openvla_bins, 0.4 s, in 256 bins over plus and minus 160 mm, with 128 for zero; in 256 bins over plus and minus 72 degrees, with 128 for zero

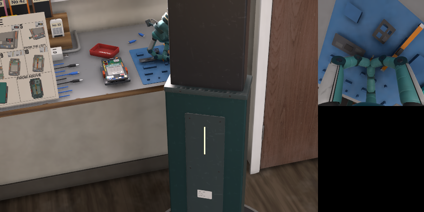R 17 -181 2042, -5 82 58, 96 -11 25, 2, tips 0 -11 136, 7 4 136, -7 4 136. Base. Camera 979, -5 -83 -55

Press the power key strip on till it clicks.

128 121 123 128 128 128 0 128 129 128 128 128 128 129 128 128 128 128 128
